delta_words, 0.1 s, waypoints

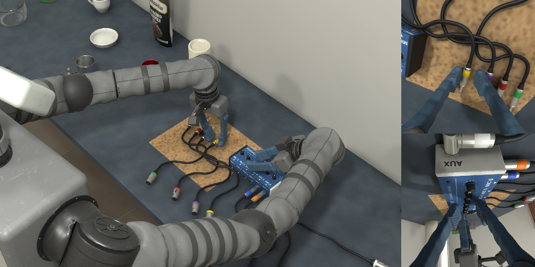R 118 1323 1175, -59 67 45, -60 1 -80, 28. L 11 1363 1300, 14 99 -1, -82 12 56, 23. Camera 2142, -2 72 70, 100 2 0

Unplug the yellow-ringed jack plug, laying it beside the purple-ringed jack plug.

R left 3 down 22 near 3 tipnear 1 close 1 L left 2 up 33 near 12 tipaway 0 close 6
